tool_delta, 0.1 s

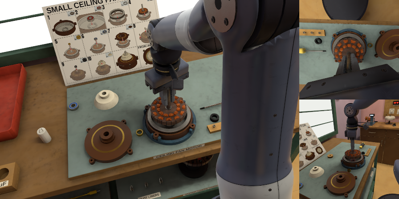R 10 543 499, 0 100 0, -85 0 -53, 14. Base. Camera 674, -6 73 68, 100 8 0

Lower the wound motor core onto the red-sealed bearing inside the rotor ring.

R500500497500500500486
